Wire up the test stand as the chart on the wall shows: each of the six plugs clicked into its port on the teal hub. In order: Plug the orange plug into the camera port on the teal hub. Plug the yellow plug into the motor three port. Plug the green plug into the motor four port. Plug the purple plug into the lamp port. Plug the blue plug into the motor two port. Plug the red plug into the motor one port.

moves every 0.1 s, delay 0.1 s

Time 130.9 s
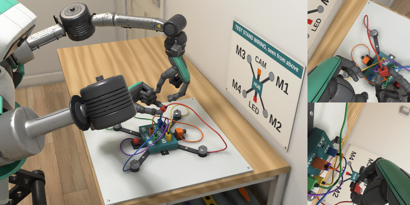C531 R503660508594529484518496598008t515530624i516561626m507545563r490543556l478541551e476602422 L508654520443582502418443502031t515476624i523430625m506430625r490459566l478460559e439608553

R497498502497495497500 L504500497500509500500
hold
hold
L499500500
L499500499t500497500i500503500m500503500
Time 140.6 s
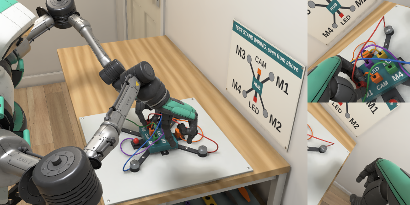C531 R517652455506599484595499530017t515525624i515570626m506543574r490540566l479539559e463615375 L495680518501600502405501468007t515465624i523442625m506442625r490458556l478458551e423606576

hold
hold
L500507501t502477491i498511496m499512494r499499500
L500509501t503471487i498514494m499515492
L499511501t504470486i498515494
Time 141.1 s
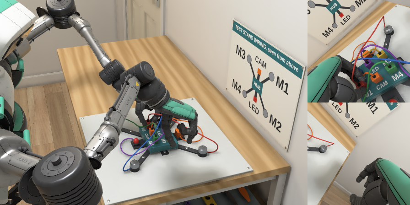C531 R517652455506599484595499530017t515525624i515570626m506543574r490540566l479539559e463615375 L495680518501600502405501468007t515464624i523442625m507442625r490457556l478458551e423606576

L499511501
L499512501
L500514501
L500513501
L499514501
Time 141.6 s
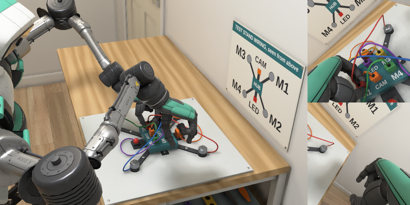C531 R516652455506599484595499530017t515525624i515570626m506543574r490540566l479539559e463615375 L495682518502600502405502468006t515464624i524443625m508442625r489457556l478458551e423607576

hold
L500513501
R502501501 L500508501
L500503501
L500500500
L500498500
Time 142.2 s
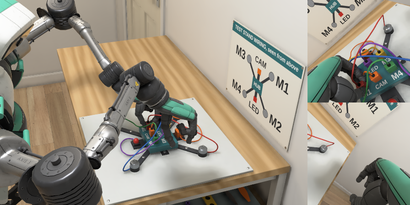C531 R517653455506599484595499530017t515525624i515570626m506543574r490540566l479539559e463615375 L495681518501600502405501468007t515464624i524443625m508442625r489457556l478458551e423607576

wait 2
L500499500t503470487
Lt502479491i497509496m498510495r500500502l500501501
Lt501496498i499498499m499499498r500501504l501501503
Lt500508500i500491500m500492500r501503507l501503506
L500496501t500510501i500490501m500491500r500502507l501502507
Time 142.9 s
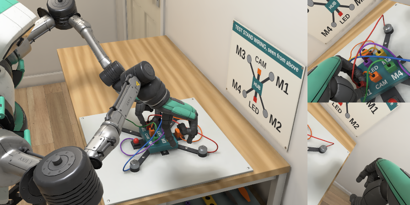C531 R517652455506599484595499530017t515525624i515570626m506543574r490540566l479539559e463615375 L495681518500600502405501468008t515465624i524442625m507441625r490458558l478459552e423607576

L500491501t500510501i500491501m499491501r500501505
L500483502t500505501i500493501m499491501
L499475505t500501500m499494501r500500502l500500501
L493469513t500499500i500497500m500499500
L485466520i500499500m500503500
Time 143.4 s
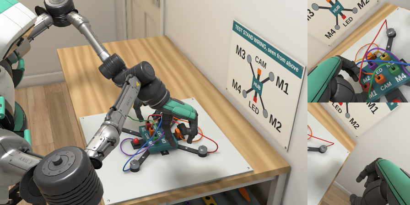C531 R517653455506599484595499530017t515525624i515570626m506543574r490540566l479539559e463615375 L494672520500600502405501468030t515475625i524430626m506429626r490460566l479461559e418603579

L474468523i500502500
L468471524i500503500
L475474527e462498518
L485478529
L491484524
